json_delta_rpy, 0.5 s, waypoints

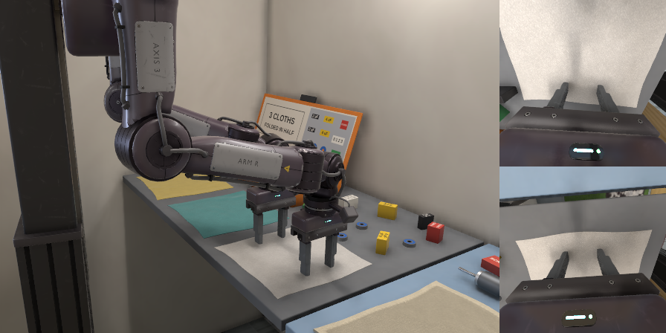R 394 -164 820, 0 0 -100, -98 -21 0, 55. L 356 1 819, -1 0 -100, -98 -21 1, 55. Base. Camera -25 -894 1278, 33 90 -29, 94 -34 1

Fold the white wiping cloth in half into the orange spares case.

{"right": {"position": {"x": 0.4, "y": 0.3, "z": -2.4}}, "left": {"position": {"x": -0.8, "y": -0.2, "z": -6.7}}, "base": {"forward": 0.0, "left": 0.1, "turn_left": 0.0}}
